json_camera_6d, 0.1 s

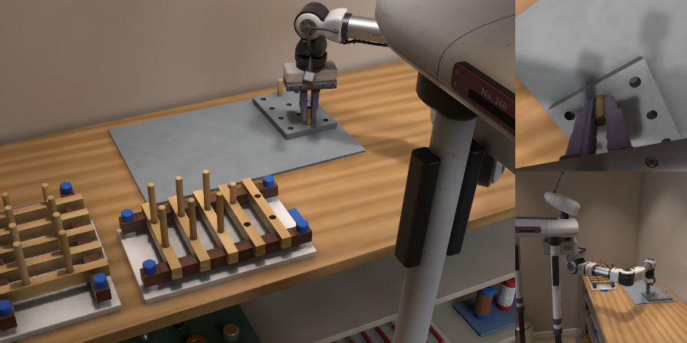R 115 -131 1606, 0 82 57, -99 8 -10, 11. Base. Camera 855, 0 -82 -57
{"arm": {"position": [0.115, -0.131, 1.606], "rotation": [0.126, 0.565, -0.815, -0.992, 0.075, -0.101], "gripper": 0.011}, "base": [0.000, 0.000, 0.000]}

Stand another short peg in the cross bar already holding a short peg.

{"arm": {"position": [0.115, -0.136, 1.603], "rotation": [0.126, 0.566, -0.815, -0.992, 0.075, -0.101], "gripper": 0.000}, "base": [0.000, 0.000, 0.000]}
